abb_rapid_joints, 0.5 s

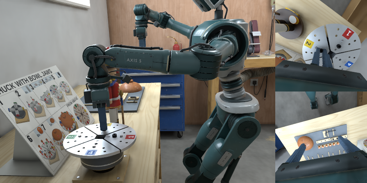R joints 116 33 -90 103 -65 99 -108, 402 -108 283, 0 0 -100, 0 100 0, 110. L joints 76 71 -67 71 82 -98 16, 462 545 126, -1 0 -100, -30 95 0, 10. Torso joints 405. Base. Camera 262 1182 403, 14 -96 -26, -99 -12 -6
T_ROB_R: MoveAbsJ [116.0,33.4,-90.1,103.3,-65.4,98.6,-108.1], vmax, fine, tool0;
T_ROB_R: g_MoveTo 110.0;
T_ROB_L: MoveAbsJ [75.8,71.0,-67.1,70.6,82.5,-97.6,15.9], vmax, fine, tool0;
T_ROB_L: g_MoveTo 10.4;
Set_torso [404.9];
Set_base [0.0,0.0,0.0];

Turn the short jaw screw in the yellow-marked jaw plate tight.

T_ROB_R: MoveAbsJ [115.9,33.4,-90.1,103.2,-65.4,98.6,-108.1], vmax, fine, tool0;
T_ROB_L: MoveAbsJ [74.9,70.6,-65.9,70.5,81.7,-97.9,-48.9], vmax, fine, tool0;
T_ROB_L: g_MoveTo 0.4;
Set_base [0.0,-0.1,0.0];
